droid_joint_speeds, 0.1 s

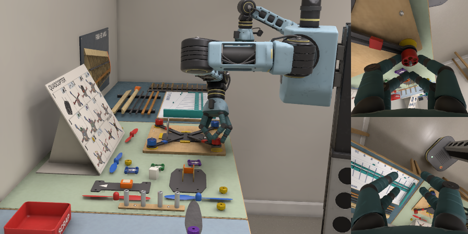R joints 118 98 -92 121 -80 114 70, 326 -424 254, 0 0 -100, -70 71 0, 42, tips 19 -29 131, 19 29 131, -19 29 131, -19 -29 131. L joints 92 20 -110 114 -88 99 -95, 319 118 57, -11 47 -88, -98 12 18, 26, tips 18 21 131, 19 -21 131, -19 -6 126, -19 6 126. Torso joints 724. Base. Camera 9 1534 509, 29 -92 -26, -95 -31 2

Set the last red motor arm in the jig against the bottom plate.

[0.00, 0.00, 0.00, 0.00, 0.00, 0.00, 0.00, 0.62, 0.000, 0.000, 0.000, 0.000, 0.000, 0.000, 0.000, 0.000, 0.000, 0.000, 0.000, 0.000, -0.01, 0.11, 0.01, 0.10, -0.07, -0.10, -0.01, 0.90, 0.000, 0.000, 0.000, 0.000, 0.000, 0.000, 0.000, 0.000, 0.000, 0.000, 0.000, 0.000, 0.000, 0.000, 0.000, 0.00]
